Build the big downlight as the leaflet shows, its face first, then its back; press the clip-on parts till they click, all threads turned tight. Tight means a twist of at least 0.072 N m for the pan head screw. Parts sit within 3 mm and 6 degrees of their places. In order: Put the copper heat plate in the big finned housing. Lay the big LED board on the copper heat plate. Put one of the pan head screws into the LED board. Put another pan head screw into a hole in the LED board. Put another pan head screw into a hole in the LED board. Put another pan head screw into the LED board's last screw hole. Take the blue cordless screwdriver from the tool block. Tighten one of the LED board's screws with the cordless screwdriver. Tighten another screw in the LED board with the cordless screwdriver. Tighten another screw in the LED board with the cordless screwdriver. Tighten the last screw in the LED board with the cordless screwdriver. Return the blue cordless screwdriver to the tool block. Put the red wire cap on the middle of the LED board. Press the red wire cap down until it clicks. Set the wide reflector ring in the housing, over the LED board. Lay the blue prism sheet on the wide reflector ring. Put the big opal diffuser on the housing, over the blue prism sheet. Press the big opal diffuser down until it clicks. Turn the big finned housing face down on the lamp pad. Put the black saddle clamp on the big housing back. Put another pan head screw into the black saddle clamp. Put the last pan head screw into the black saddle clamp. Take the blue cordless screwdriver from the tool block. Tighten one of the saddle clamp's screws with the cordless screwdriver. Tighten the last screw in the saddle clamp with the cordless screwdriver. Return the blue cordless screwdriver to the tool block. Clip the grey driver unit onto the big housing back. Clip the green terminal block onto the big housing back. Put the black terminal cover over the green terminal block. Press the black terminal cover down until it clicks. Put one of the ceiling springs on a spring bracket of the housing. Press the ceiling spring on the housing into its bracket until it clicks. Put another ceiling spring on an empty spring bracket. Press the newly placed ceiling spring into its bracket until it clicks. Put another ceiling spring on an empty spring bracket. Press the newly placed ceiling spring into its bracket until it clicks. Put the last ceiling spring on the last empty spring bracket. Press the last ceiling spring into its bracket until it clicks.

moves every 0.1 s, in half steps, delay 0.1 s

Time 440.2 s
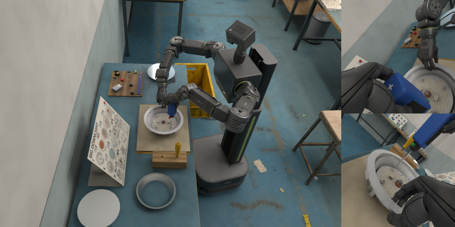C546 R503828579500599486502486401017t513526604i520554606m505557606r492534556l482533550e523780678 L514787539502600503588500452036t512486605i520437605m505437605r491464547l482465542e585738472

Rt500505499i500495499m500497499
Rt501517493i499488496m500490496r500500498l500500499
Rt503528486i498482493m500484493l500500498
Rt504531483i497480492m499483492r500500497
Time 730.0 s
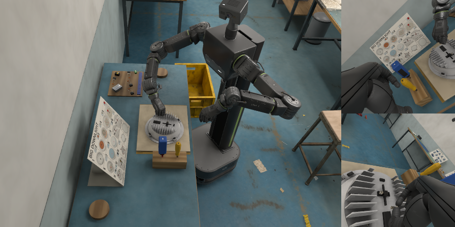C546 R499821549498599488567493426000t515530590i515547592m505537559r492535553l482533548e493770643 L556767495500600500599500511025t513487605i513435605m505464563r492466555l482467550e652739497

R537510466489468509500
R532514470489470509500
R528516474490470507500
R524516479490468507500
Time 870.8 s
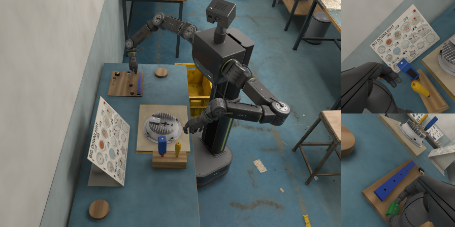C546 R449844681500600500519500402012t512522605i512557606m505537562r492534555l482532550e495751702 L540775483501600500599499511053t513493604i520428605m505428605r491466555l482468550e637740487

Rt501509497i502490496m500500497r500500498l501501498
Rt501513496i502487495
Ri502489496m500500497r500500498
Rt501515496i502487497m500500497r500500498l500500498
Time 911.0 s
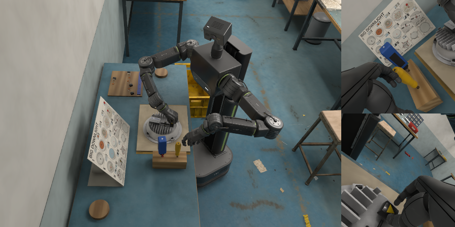C546 R516826542503600496599496483007t513525605i513553606m505536562r492534556l482533550e474780617 L540800483500600500599500511053t513493604i520428605m505428605r491466555l482468550e637766487

Rt500504500
Rt500504500
Rt500502500i500497499
Rt500507498i501490497m500500499r500500499l500500499
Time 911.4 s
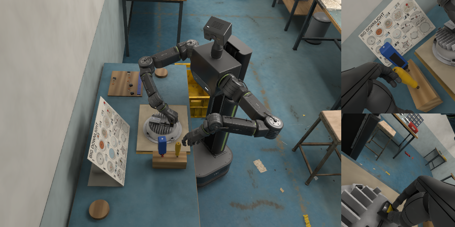C546 R516826542503600496599496483001t513529605i514548606m505536562r492534556l482533550e474780617 L540800483500600500599500511053t513493604i520428605m505428605r491466555l482468550e637766487

Rt500502500i500500499m500500501r500499500l500499500
Rr500499500
Ri499505501r500500501l500500501
hold
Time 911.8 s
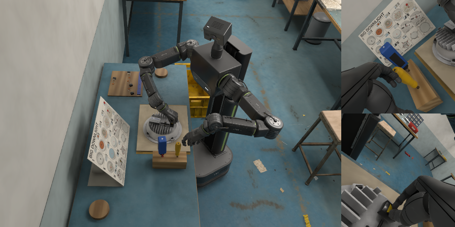C546 R516826542503600496599496483000t513531604i514547605m505536563r492533556l482532550e474780617 L540800483500600500599500511053t513493604i520428605m505428605r491466555l482468550e637766487

Rr500501500
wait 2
R500504503
R500508503t499500500
R500510503
R501514504t499499500
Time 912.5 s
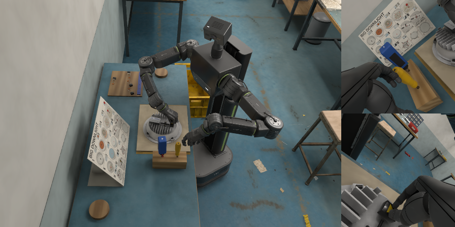C546 R516827542503600496599496483000t513531604i513548605m505536563r492534556l482533551e474780617 L540800483500600500599500511053t513493604i520428605m505428605r491466555l482468550e637766487

R500516503
R500518503
R501518501
R501520501
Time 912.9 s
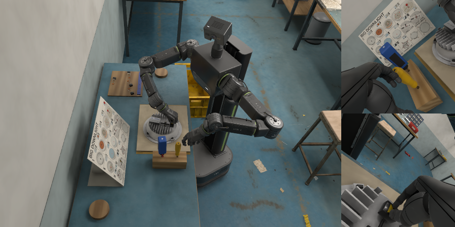C546 R516827542503600495599497483000t512532604i513548605m505536563r492534556l482533551e474780617 L540800483500600500599500511053t513493604i520428605m505428605r491466555l482468550e637766487

Rt501502500i501497499m500500499l500500499
Rt501508498i501491497m500500498r500500498l501500498
Rt502514495i503486494m500500497
Ri502487494r500500497l501500498
Rt500497501i499506502m500500501r500500501l500500501
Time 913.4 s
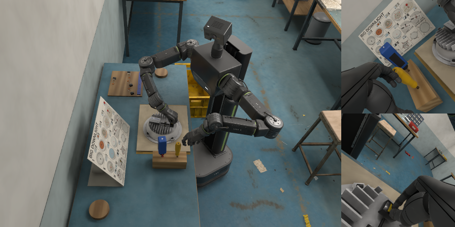C546 R516827542502600496599497483000t512534603i515542603m505536561r492534554l482533549e474780617 L540800483501600500599499511053t513493604i520428605m505428605r491466555l482468550e636766487

Rt500496502
Ri499505502
Rt501496502
Ri500503501
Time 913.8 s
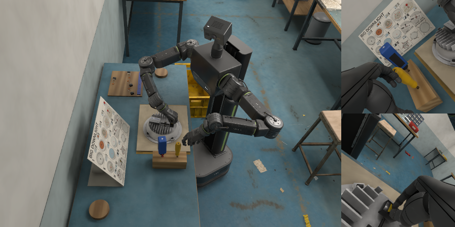C546 R516827542502600495599497483000t512532604i514546605m505536562r492534555l482533550e474780617 L540800483500600500599500511053t513493604i520428605m505428605r491466555l482468550e637766487

R500500500500500500500t501496502i500504501
Ri499504501
hold
Rt500495501i499500500
Rt499495501i500499500
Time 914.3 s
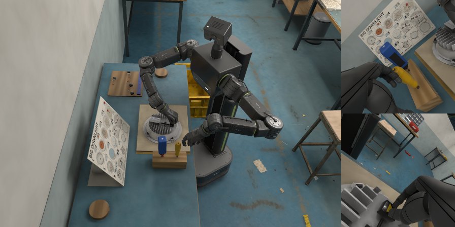C546 R516827542502600496599497483000t514532605i513549606m505536562r492534555l482533550e474780617 L540800483500600500599500511053t513493604i520428605m505428605r491466555l482468550e637766487

hold
R499498504t499495501
R499494504t499492501i500502500
R500490503t499492500i500504500
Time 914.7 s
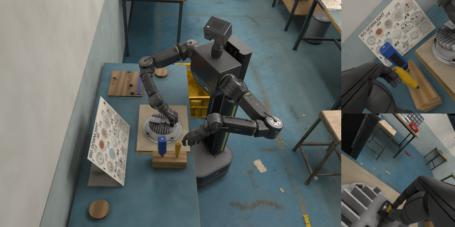C546 R516827542502600496599497483001t513529605i513548606m505536562r492534555l482533550e474780617 L540800483500600500599500511053t513493604i520428605m505428605r491466555l482468550e637766487

R500484503t500498499
R501480501t500501499e497482497
R497476508500504500500t500501499i499502499e493476507
R486480528500520500500t500495500i499507500e483478537
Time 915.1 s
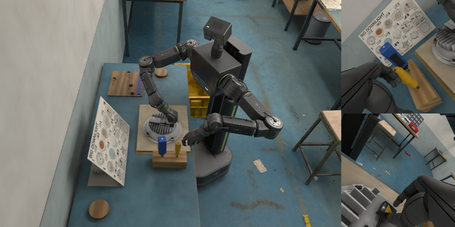C546 R516824542502600496599497483006t513525605i513552606m505536562r492534555l482533550e473777617 L540800483500600500599500511053t513493604i520428605m505428605r491466555l482468550e637766487

R472486551500534500500t500490500i499511500e475484574
R459492567500544500500e472486599
R452494576500548500500e476486609
R449498579501550499500t500498500e483490616
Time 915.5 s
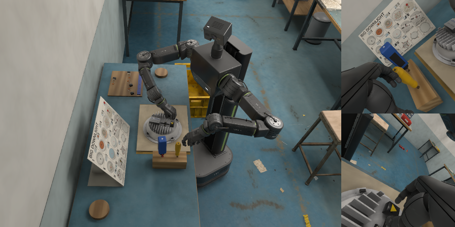C546 R511822550501600495593498464020t512517605i512562606m505536562r492534555l482533550e469774632 L540800483500600500599500511053t513493604i520428605m505428605r491466555l482468550e637766487

R451500581501550499500e490488620
R451502581501550499500
R449504579501548499500
R449504579501548499500
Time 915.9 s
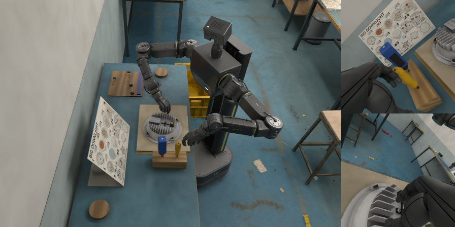C546 R502822563500600495579497439021t512516605i512563606m505536562r492534555l482533550e468772652 L540800483500600500599500511053t513493604i520428605m505428605r491466555l482468550e637766487

R448506578503548500500
R448508578503550500500
R448508578503550500500
R448508578501550499500
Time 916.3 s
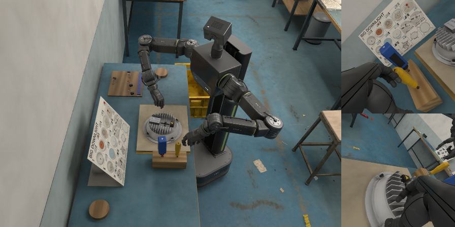C546 R493823576499600497558498419021t512516605i512563606m505536562r492534555l482533550e473771671 L540800483500600500599500511053t513493604i520428605m505428605r491466555l482468550e637766487

R448508578501548499500e541484592
R448510578500548500500
R448510578500548500500
R448510578503550500500
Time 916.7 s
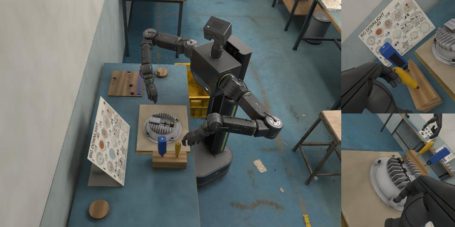C546 R484825589499600497532498405021t512516605i512563606m505536562r492534555l482533550e480769686 L540800483500600500599500511053t513493604i520428605m505428605r491466555l482468550e637766487

R448510578503550500500
R448512575501550499500
R448512575501550499500
R446512576501548499500
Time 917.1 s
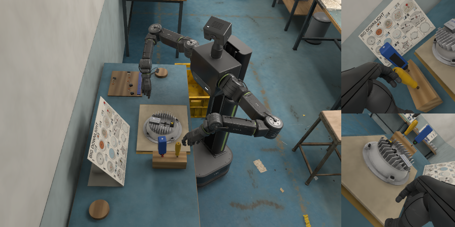C546 R475827602499600498504498400021t512516605i512563606m505536562r492534555l482533550e490768698 L540800483500600500599500511053t513493604i520428605m505428605r491466555l482468550e637766487

R446512576501550501500
R446514576501550501500
R446514576501550501500
R446514576501548499500
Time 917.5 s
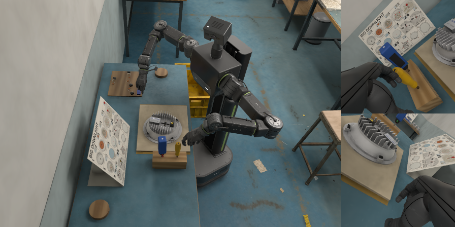C546 R466829615499600499474499403021t512516605i512563606m505536562r492534555l482533550e498766705 L540800483500600500599500511053t513493604i520428605m505428605r491466555l482468550e636766487

R448514575501548499500
R446514574501550499500
R446516574500550500500
R446516574500550500500
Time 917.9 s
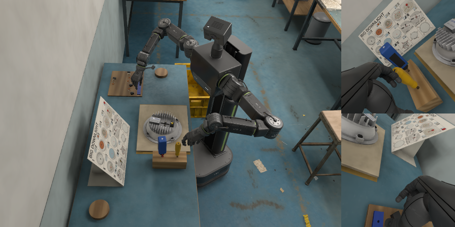C546 R457832627500600500448500415021t512516605i512563606m505536562r492534555l482533550e504765709 L540800483500600500599500511053t513493604i520428605m505428605r491466555l482468550e636766487

R446516574500550500500
R451516567500550500500
R455516557500550500500
R465516541501550501500
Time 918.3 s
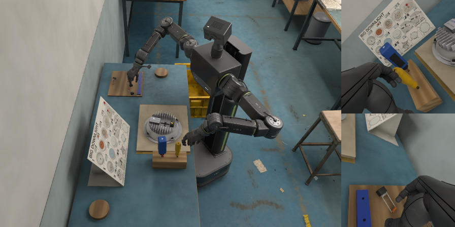C546 R448835639500600499425500433021t512516605i512563606m505536562r492534555l482533550e507764711 L540800483500600500599500511053t513493604i520428605m505428605r491466555l482468550e636766487

R475512526501544501500
R487506513501530501500
hold
hold
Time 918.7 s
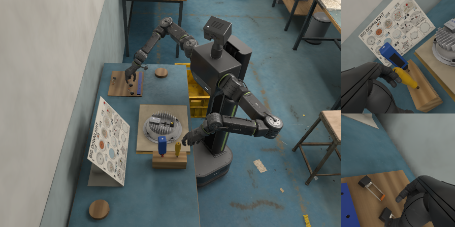C546 R443837643500600500412500452021t512516605i512563606m505536562r492534555l482533550e506764711 L540800483501600500599499511053t513493604i520428605m505428605r491466555l482468550e636766487

hold
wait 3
R503500500
R504500499
hold
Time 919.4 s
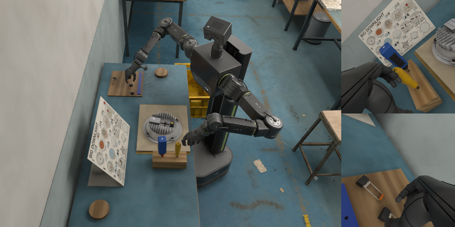C546 R443837643500600500412500453021t512516605i512563606m505536562r492534555l482533550e506764711 L540800483501600500599499511053t513493604i520428605m505428605r491466555l482468550e636766487

hold
hold
R501516501500498500500
R500532503500496500500
R500540503
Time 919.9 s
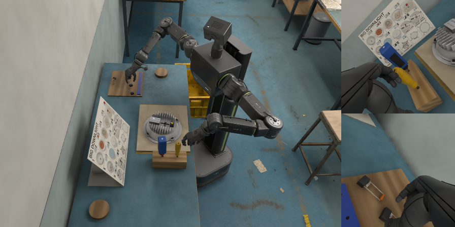C546 R444838643500600500412500452021t512516605i512563606m505536562r492534555l482533550e505765710 L540800483500600500599500511053t513493604i520428605m505428605r491466555l482468550e636766487

R500538503
R501526501
R501514501
hold
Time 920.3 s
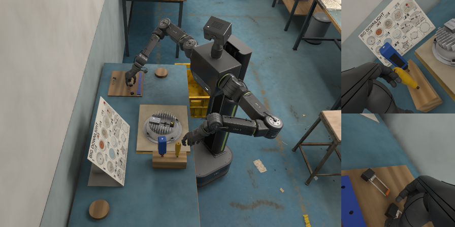C546 R443844644500600500413500451021t512516605i512563606m505536562r492534555l482533550e503766709 L540800483501600500599499511053t513493604i520428605m505428605r491466555l482468550e636766487

Rt500504500i500496500
Rt500506500i500494500
Rt500506500i500494500
Rt500506500i500494500
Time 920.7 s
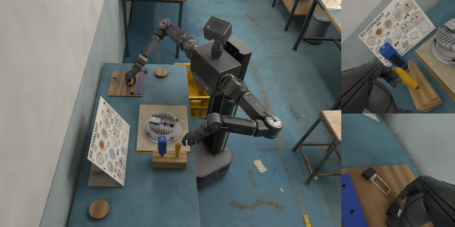C546 R443844644500600500413500451015t512520605i513559606m505536562r492534555l482533550e503766709 L540800483500600500599499511053t513493604i520428605m505428605r491466555l482468550e636766487

Rt500505500i500494500
Rt500505500i500494500
Rt500502499i500496499
Rt501507498i502491497m500500499r500500499l500500499
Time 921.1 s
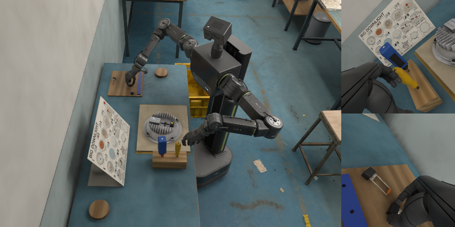C546 R443844643500600500413500451010t512523605i512555606m505536562r492534555l482533550e503766709 L540800483501600500599499511053t513493604i520428605m505428605r491466555l482468550e636766487

Rt501512496i502487495m500500497r500500497l500500498
Rt501515496i502487496l501500498
Ri502487496m500500497l501500498
Rm500500497r500500498l501501498
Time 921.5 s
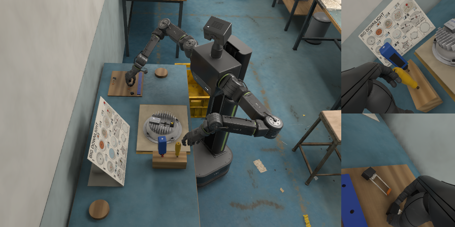C546 R443844644500600500413500451009t512524605i513553605m505536559r492534553l482533548e503766709 L540800483501600500599499511053t513493604i520428605m505428605r491466555l482468550e636766487

Rr500500498
Rt502514496m500500497r500500498l500500498
hold
Rm500500498r500500498l500500498
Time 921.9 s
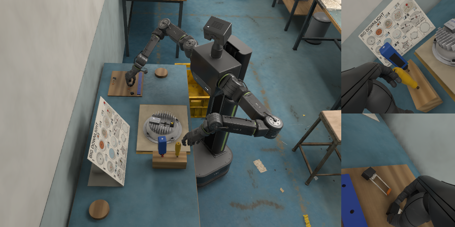C546 R443844644500600500413500451008t512524605i513553605m505537556r492534551l482533546e503766709 L540800483501600500599499511053t513493604i520428605m505428605r491466555l482468550e636766487

Rm500500498r500500498
R501496501
R501492501
R501486501m500501499r500501499l500501499
R501478501
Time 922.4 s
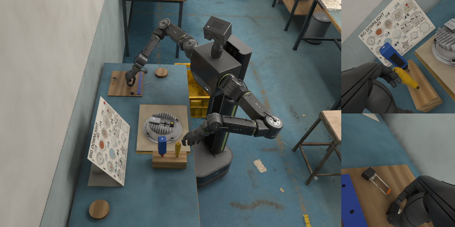C546 R443844644500600500413500451008t513524605i513553605m505537554r492534549l482534544e504766709 L540800483501600500599499511053t513493604i520428605m505428605r491466555l482468550e636766487

R494464489500492500500
R482444470500476500500
R476432439500464500500r499501499l500501499
R479432408499456499500
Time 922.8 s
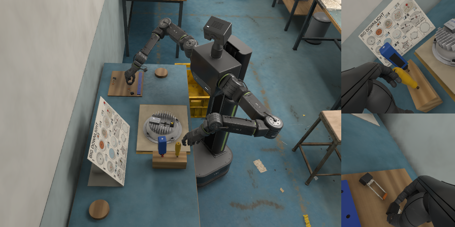C546 R442837641500600500416500445009t513524605i513553605m505538553r492535548l482535543e503765709 L540800483500600500599500511053t513493604i520428605m505428605r491466555l482468550e636766487

R491444384499454499500
R504458371500452500500e428508442
R515472366499452501500e426504435
R522482364499452501500
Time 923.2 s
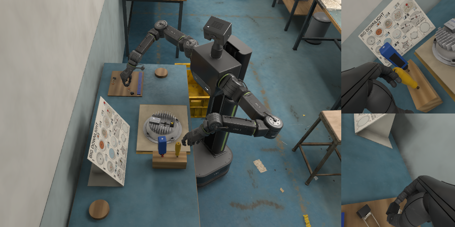C546 R440829622501600500434501425009t513524605i513553605m505538553r491536547l482535543e491767700 L539800483501600500599499511053t513493604i520428605m505428605r491466555l482468550e636765487

R529490366499454501500
R535496366500454500500
R539502367500454500500
R544506366497454500500
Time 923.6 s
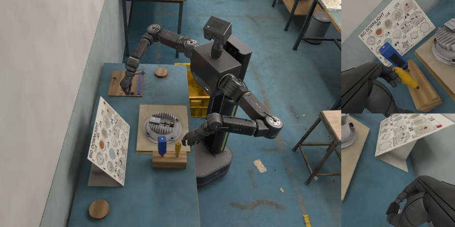C546 R444827599501600501457501410009t513524605i513553605m505538553r491536547l482535543e480768685 L540800483501600500599499511053t513493604i520428605m505428605r491466555l482468550e637766487

R546508368497454500500
R551510370497454500500e455516390
R552512371499454501500e460512384
R554512373499454501500
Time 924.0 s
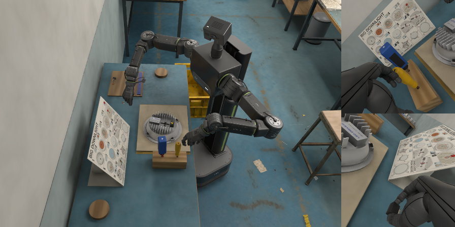C546 R452829576501600500483500401009t513524605i513553605m505538553r491536547l482535543e471771667 L540800483501600500599499511053t513493604i520428605m505428605r491466555l482468550e637766487

R558514374499454501500
R562514375499454501500t503514496
R566514380497454500500
R572514382497454500500e504524374
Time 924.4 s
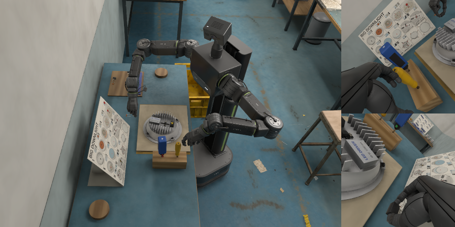C546 R461831554500600500510500401009t513524605i513553605m505538553r491536547l482535543e468775647 L540800483501600500599499511053t513493604i520428605m505428605r491466555l482468550e637766487

R575512391497454500500e511520378
R575508402499454501500
R568506424499454501500
R555502448497454500500
